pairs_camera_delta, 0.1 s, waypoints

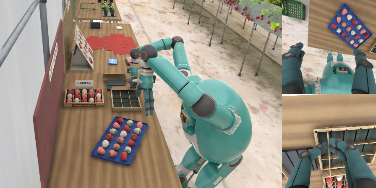R -56 -51 2003, -8 91 41, 14 42 -90, 0, tips 0 -9 145, 12 6 146, -12 6 146. L 10 39 1289, -9 86 50, -32 -49 81, 126, tips 0 75 145, 12 -74 147, -12 -74 147. Camera 1027, 8 -86 -50

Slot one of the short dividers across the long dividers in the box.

R: position x=+1 y=+3 z=+0 rotation rx=+0.2 ry=+0.0 rz=-0.4 thumb thumb_x=+0 thumb_y=+14 thumb_z=-7 index index_x=+0 index_y=-11 index_z=-5 middle middle_x=+0 middle_y=-11 middle_z=-5 | L: position x=+0 y=-1 z=+1
